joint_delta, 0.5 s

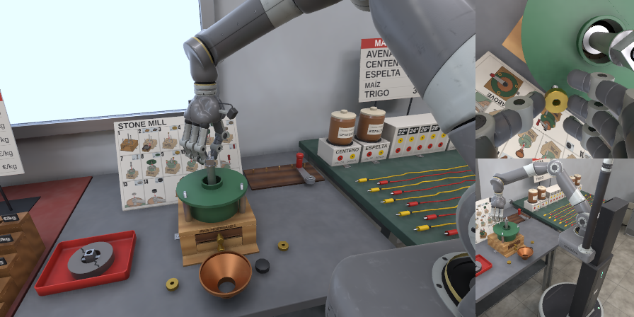R joints -5 43 37 79 -45 77 -110, 615 309 209, -3 5 -100, -66 75 6, 24, tips 0 -23 175, 30 22 177, 0 24 178, -30 22 177. Torso joints 769. Base. Camera -80 323 533, 89 -13 -44, -16 -99 -3

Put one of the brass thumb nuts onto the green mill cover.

R497504497497498504500486t500503499i500500500m500496499r500500500 B500500500
